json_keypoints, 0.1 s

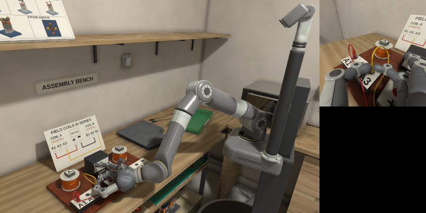R 559 670 68, 82 49 -29, 52 -86 3, 4, tips 0 -16 157, 30 93 176, 0 11 162, -30 94 177. Base. Camera -45 1245 743, 45 -82 -36, -87 -50 5
{"arm": {"points": [459.9, 611.5, 103.1, 552.6, 679.9, 67.7, 564.9, 659.5, 68.5], "thumb": [0.0, -16.1, 157.5], "index": [30.3, 93.4, 176.2], "middle": [0.0, 11.0, 161.9], "ring": [-30.3, 93.6, 176.8]}, "base": [0.0, 0.0, 0.000]}

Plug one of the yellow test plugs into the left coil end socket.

{"arm": {"points": [459.9, 611.9, 105.3, 551.9, 681.7, 69.9, 565.9, 658.4, 70.8], "thumb": [0.0, -18.6, 157.4], "index": [30.3, 94.4, 176.0], "middle": [0.0, 13.1, 161.9], "ring": [-30.3, 93.8, 176.6]}}
